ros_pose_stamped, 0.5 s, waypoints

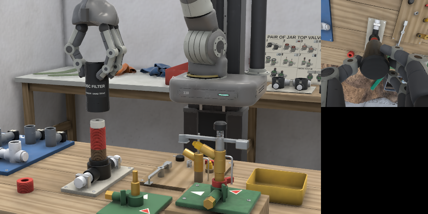R 585 -134 294, 0 0 -100, -8 100 0, 52, tips 0 -38 175, 30 20 177, 0 38 178, -30 23 178. Camera 1680 459 456, -91 -35 -21, -36 93 -1
pose: {position: {x: 0.5845, y: -0.1341, z: 0.2943}, orientation: {x: -0.038, y: 0.999, z: 0.001, w: 0.001}}
gripper: {position: 0.0525}
thumb: {thumb_x: 0.0000, thumb_y: -0.0380, thumb_z: 0.1751}
index: {index_x: 0.0303, index_y: 0.0203, index_z: 0.1769}
middle: {middle_x: 0.0000, middle_y: 0.0377, middle_z: 0.1778}
ring: {ring_x: -0.0303, ring_y: 0.0228, ring_z: 0.1776}

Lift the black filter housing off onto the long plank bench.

pose: {position: {x: 0.5571, y: -0.1294, z: 0.3013}, orientation: {x: 0.286, y: 0.958, z: 0.001, w: 0.001}}
gripper: {position: 0.0379}
thumb: {thumb_x: 0.0000, thumb_y: -0.0136, thumb_z: 0.1681}
index: {index_x: 0.0303, index_y: 0.0123, index_z: 0.1749}
middle: {middle_x: 0.0000, middle_y: 0.0229, middle_z: 0.1747}
ring: {ring_x: -0.0303, ring_y: 0.0088, ring_z: 0.1736}
